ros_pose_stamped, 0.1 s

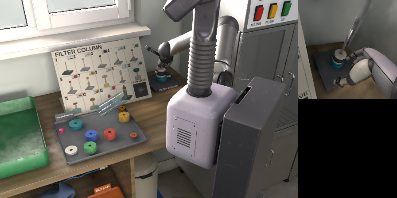R 481 -505 123, 43 0 -90, 1 -100 0, 40, tips 12 4 105, 13 75 105, 5 37 62, -8 34 55. Base. Camera -243 683 811, 47 -71 -53, -83 -55 -1
pose: {position: {x: 0.4811, y: -0.5045, z: 0.1231}, orientation: {x: 0.975, y: 0.007, z: 0.220, w: 0.001}}
gripper: {position: 0.0396}
thumb: {thumb_x: 0.0124, thumb_y: 0.0036, thumb_z: 0.1047}
index: {index_x: 0.0128, index_y: 0.0748, index_z: 0.1054}
middle: {middle_x: 0.0051, middle_y: 0.0367, middle_z: 0.0620}
ring: {ring_x: -0.0084, ring_y: 0.0337, ring_z: 0.0554}
base: {forward: 0.0000, left: 0.0000, turn_left: 0.000}

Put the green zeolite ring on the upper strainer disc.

pose: {position: {x: 0.4887, y: -0.4315, z: 0.1307}, orientation: {x: 0.976, y: 0.007, z: 0.218, w: -0.001}}
gripper: {position: 0.0398}
thumb: {thumb_x: 0.0124, thumb_y: 0.0037, thumb_z: 0.1047}
index: {index_x: 0.0129, index_y: 0.0759, index_z: 0.1054}
middle: {middle_x: 0.0052, middle_y: 0.0361, middle_z: 0.0617}
ring: {ring_x: -0.0084, ring_y: 0.0343, ring_z: 0.0546}
base: {forward: 0.0000, left: 0.0001, turn_left: 0.000}
